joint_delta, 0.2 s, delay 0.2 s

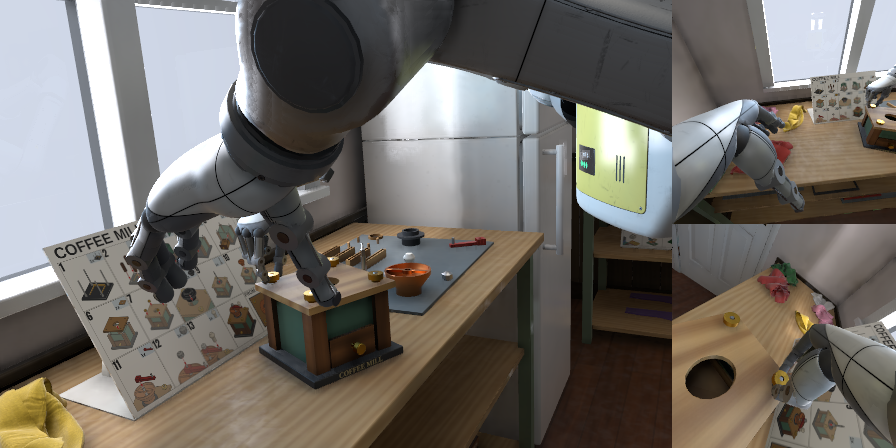R joints 101 59 -134 98 -11 11 110, 640 -174 158, -1 -1 -100, 56 83 -1, 11, tips 15 31 134, 17 67 135, 7 49 68, -11 47 60. L joints 23 80 0 105 110 -67 12, 582 418 343, -9 -50 -86, -94 33 -10, 104, tips 9 10 133, 25 -112 135, 6 -113 135, -11 -113 131. Torso joints 751. Base. Camera 515 845 473, 0 -97 -23, -100 2 -8

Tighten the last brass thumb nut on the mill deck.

R568472407587561308642489t501515496i502488496m500500500r500500500 L501500499502499501502500 B500500500
